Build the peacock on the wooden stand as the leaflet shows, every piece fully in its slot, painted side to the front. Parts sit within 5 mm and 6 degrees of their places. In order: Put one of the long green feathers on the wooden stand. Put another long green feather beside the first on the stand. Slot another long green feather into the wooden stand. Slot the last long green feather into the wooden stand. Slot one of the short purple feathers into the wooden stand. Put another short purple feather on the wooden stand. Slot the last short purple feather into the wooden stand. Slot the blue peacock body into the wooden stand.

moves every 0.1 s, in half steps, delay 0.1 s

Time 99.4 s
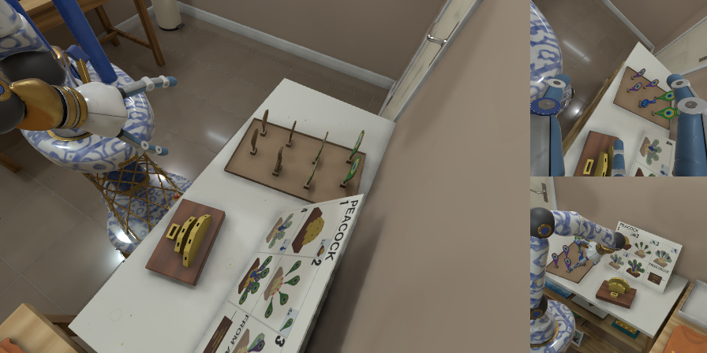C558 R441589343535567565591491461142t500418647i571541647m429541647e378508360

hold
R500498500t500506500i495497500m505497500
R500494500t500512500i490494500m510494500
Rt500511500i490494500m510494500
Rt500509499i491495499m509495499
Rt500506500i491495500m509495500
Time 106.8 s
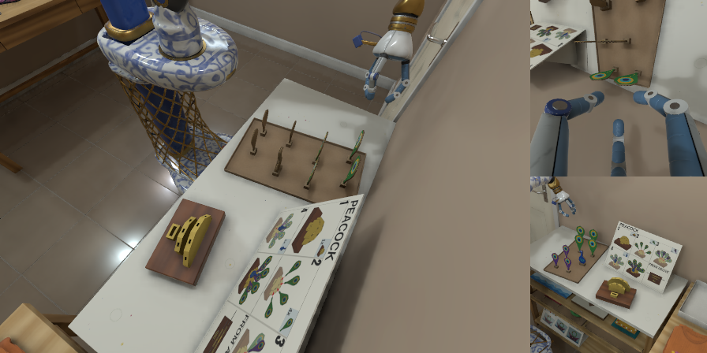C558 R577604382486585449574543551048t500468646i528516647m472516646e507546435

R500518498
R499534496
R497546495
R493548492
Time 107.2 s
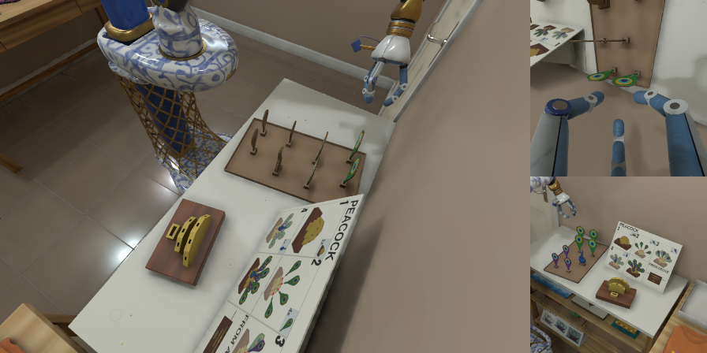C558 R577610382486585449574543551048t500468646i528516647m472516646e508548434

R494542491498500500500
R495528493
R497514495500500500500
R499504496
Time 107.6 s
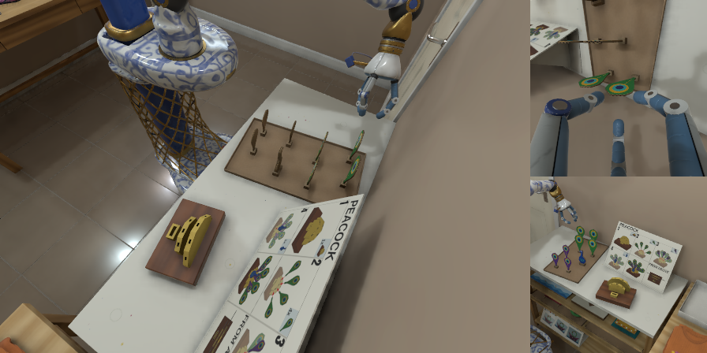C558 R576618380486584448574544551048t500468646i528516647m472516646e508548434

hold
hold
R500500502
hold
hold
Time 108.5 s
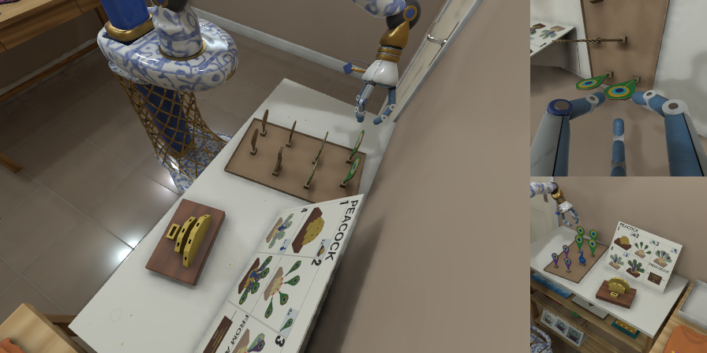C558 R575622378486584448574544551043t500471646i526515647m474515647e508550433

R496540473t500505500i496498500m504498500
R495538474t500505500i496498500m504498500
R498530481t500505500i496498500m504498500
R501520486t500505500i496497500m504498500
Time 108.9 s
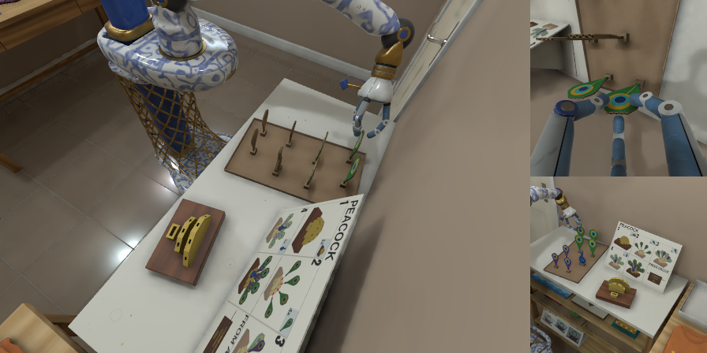C558 R574630372485584448575544550032t500477646i521513647m479512647e509556430

R502510492t500505500i496497500m504497500
Rt500505500i496497500m504497500
Rt500505500i496498500m504497500
Rt500505500i496498500m504498500
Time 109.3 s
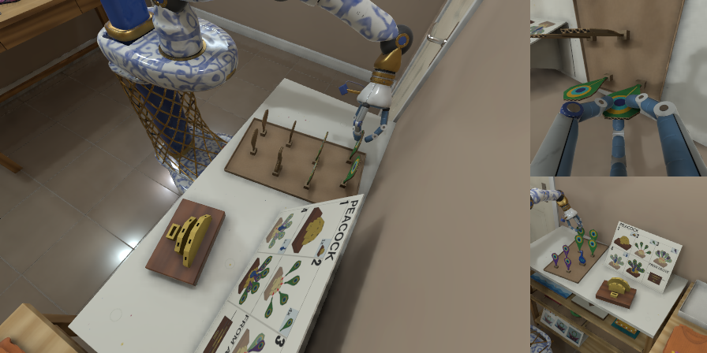C558 R575632371486584448575543550019t500484646i516509647m484509647e510558429

Rt500505500i495498500m505498500
Rt500505500i495498500m505498500
Rt500505500i495497500m505497500
Rt500505500i495497500m505497500
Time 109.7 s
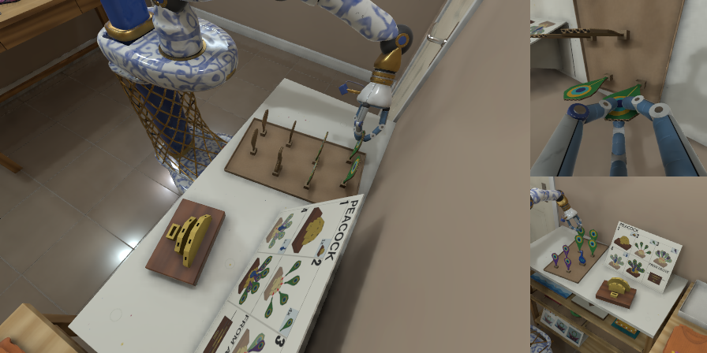C558 R575632371486584448575543550009t500490647i512507647m488507647e510558429

Rt500503500i495497500m500499500
Rt500499499i495497499
Rt500501499m503498498
Rt500514492i485491489m520489488
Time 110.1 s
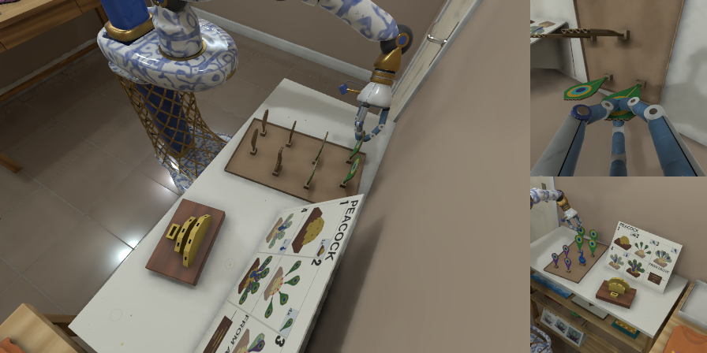C558 R575632371486584448575543550005t500491647i508504647m488507648e510558429

Rt500526484i472484476m533482474
R500496500t500533475i464480462m540477460
R500490500t500531476i464480462m538477461
R500486500
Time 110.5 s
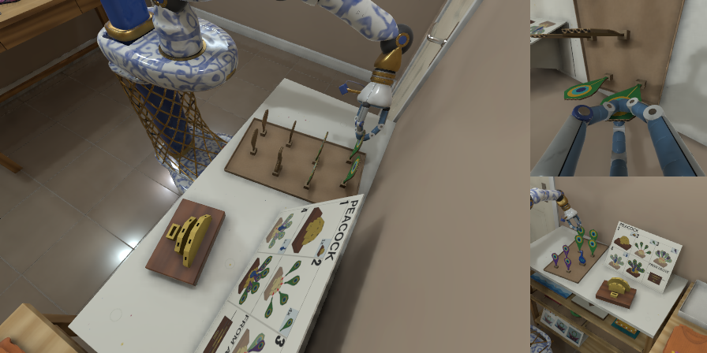C558 R575632371486584448575543550000t500495645i506503646m491506646e510558429

R500482500t500529477
R500478500
R500476500
R500476500
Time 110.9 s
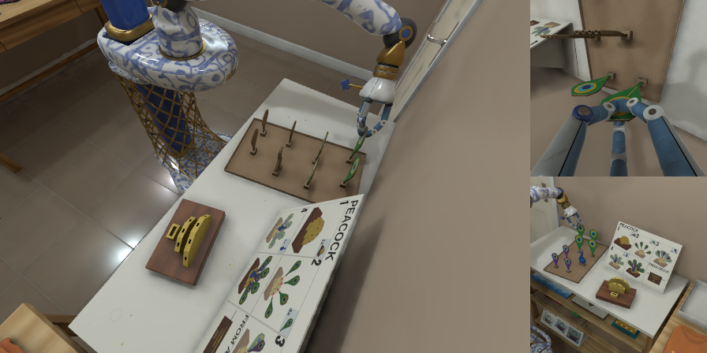C558 R575627371486584448575543550000t500495645i506503646m491506646e509556429

R500476500
R498478500
R498484500
R500492500
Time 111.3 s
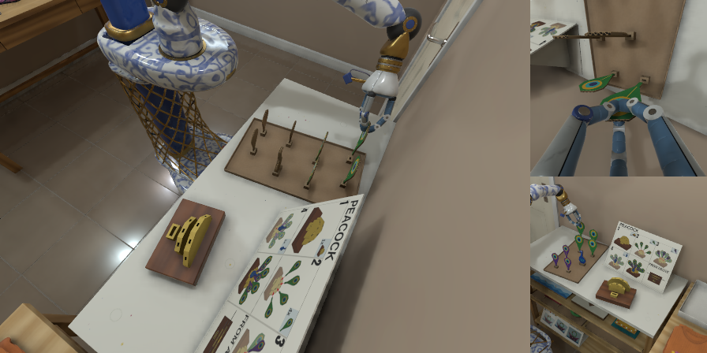C558 R575623371486584448575543550000t500495645i506503646m491506646e509554429

hold
hold
hold
R493492494
R482484486498498498500
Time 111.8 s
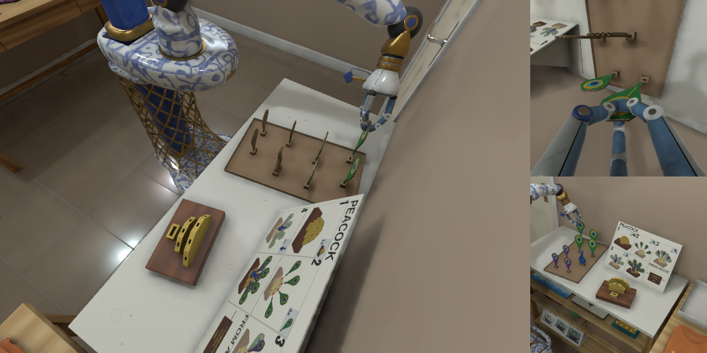C558 R575622371486584448575543550000t500495645i506503646m491506646e508553429

R464472476497498493500
R449458469496496489500
R436448462497496487500
R425444456497496485500
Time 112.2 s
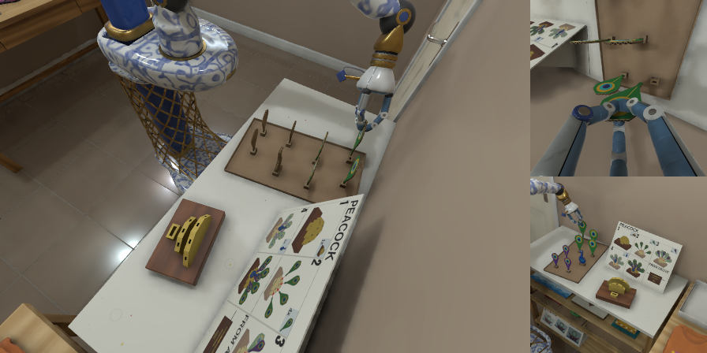C558 R566615365492584446576540551000t500495645i506503645m491506646e499534428

R419444457495494485500
R416444460495494487500
R414446462497496487500
R414448462497496485500
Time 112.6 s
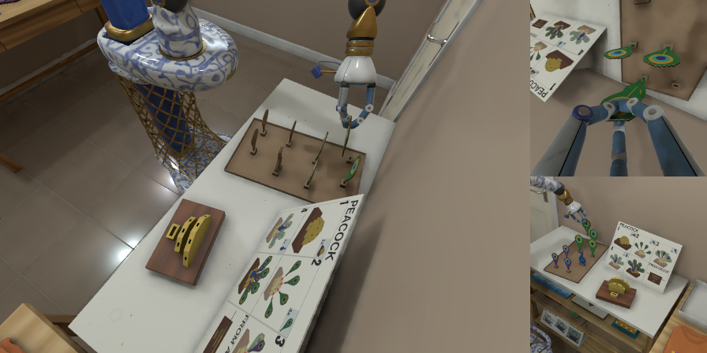C558 R549603355505582443578533553000t500495645i506503645m491506646e482515429

R414450462495494485500
R412450463495494487500
R412456463496498491500
R412464463495500495500
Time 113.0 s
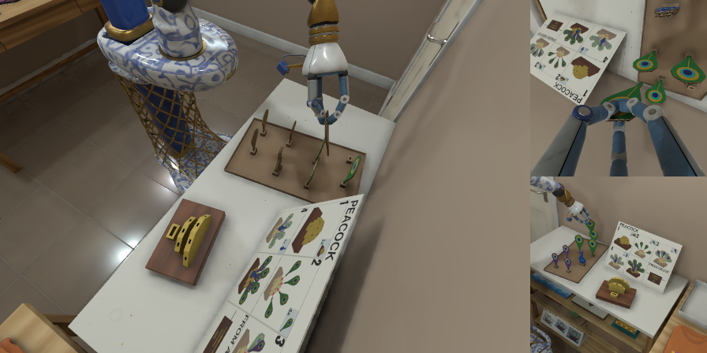C558 R530592347516578440579526555000t500495645i506503645m491506646e464504431

R410480463493502505500
R408494462491504512500
R406506462490506518500
R405512464491508523500
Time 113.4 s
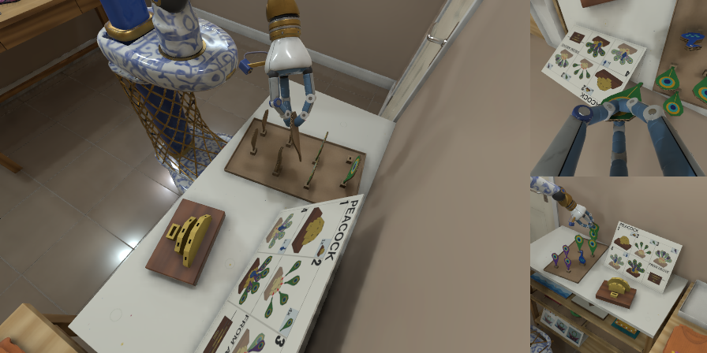C558 R509589338512575435579533553000t500495645i506503645m491506646e457501433

R407516464491508523500
R408518462489508522500
R411524459489508522500
R413530455492508521500
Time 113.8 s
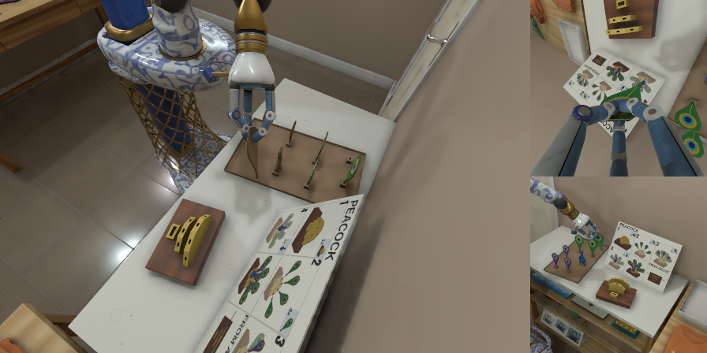C558 R488592330496571430575549546000t500495645i506503645m491506646e459502431

R417534450492508519500e529520469
R423538449492506517500e534526464
R436538456493504513500e538530467
R452534465494504509500
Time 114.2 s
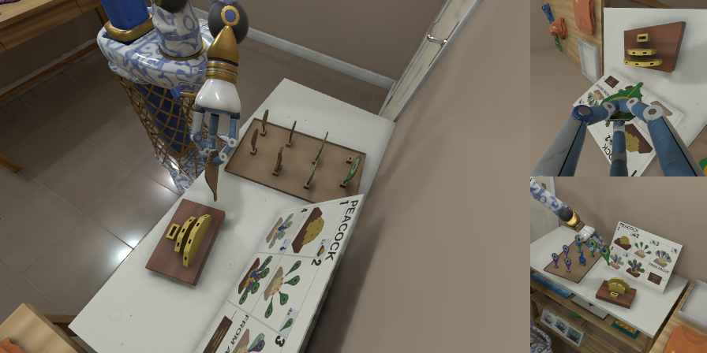C558 R472599320485567427570559540000t500495645i506503645m491506646e464505426

R470524479497502505500
R486514489497502504500
R495506495
hold
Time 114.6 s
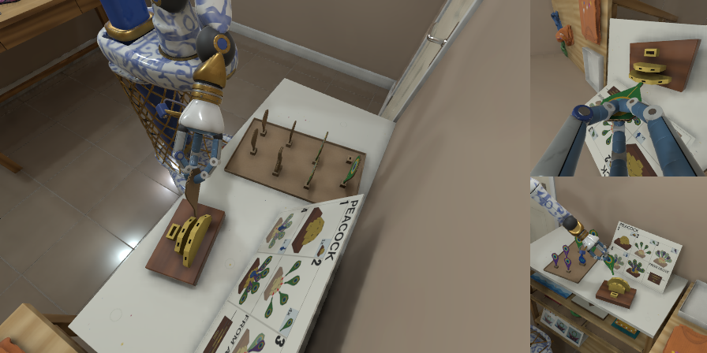C558 R464605315480564426568564537000t500495645i506503645m491506646e470510421

hold
hold
hold
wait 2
R503508496
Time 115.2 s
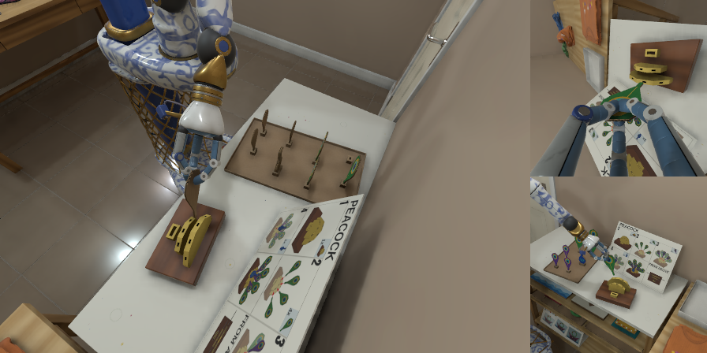C558 R464605315480564425568564537000t500495645i506503645m491506646e470510421

R504516493498502500500
R506518491498504500500
R506516493498504498500
R503510496
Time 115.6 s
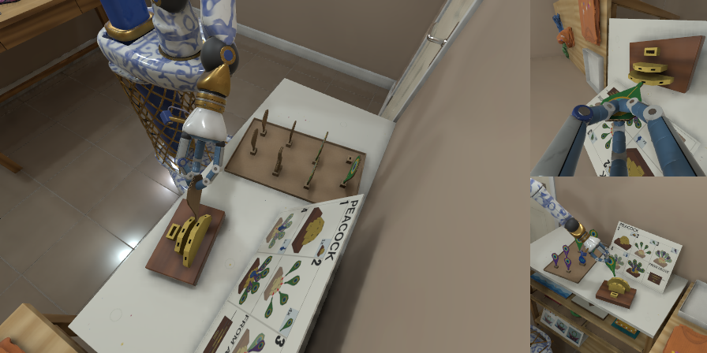C558 R465608313479563425569564535000t500495645i506503645m491506646e472513419

R500504498500500500500
R500500500
hold
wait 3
R498504498
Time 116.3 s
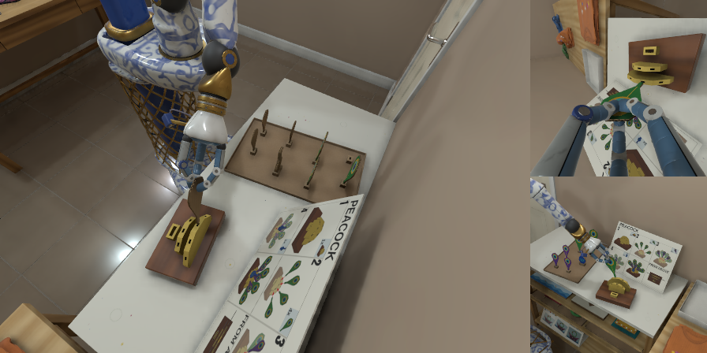C558 R465609313479563425569564534000t500495645i506503645m491506646e473514418

R498508498
R498510498
R498508498
R500506498
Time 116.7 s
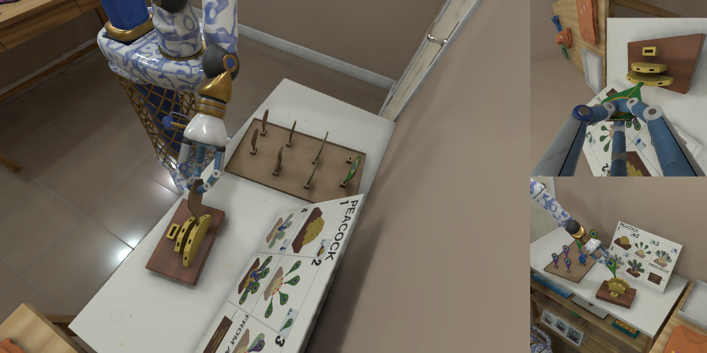C558 R465611312479563425569564534000t500495645i506503645m491506646e474515417

R500504498
hold
hold
hold
R498504498
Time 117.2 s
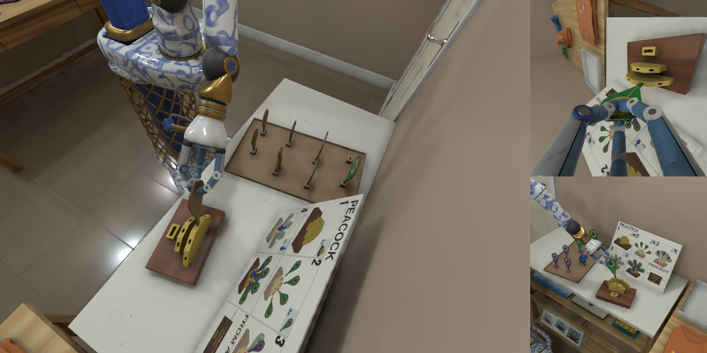C558 R465611312479563425569564534000t500495645i506503645m491506646e474515417

R498510498
R499514496
R499514496
R499512496
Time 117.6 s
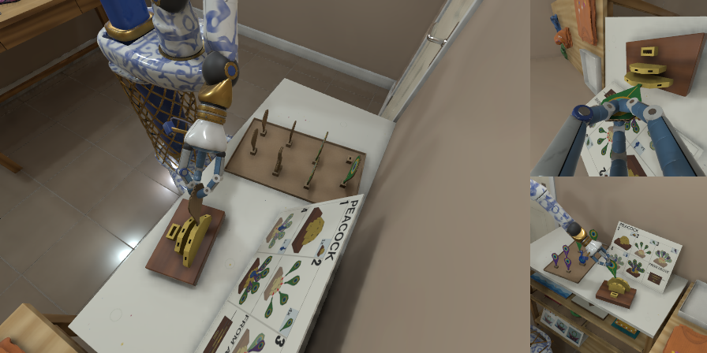C558 R465614311479563425569564534000t500495645i506503645m491506646e475517415

R499510496
R498508498
R498506500
hold
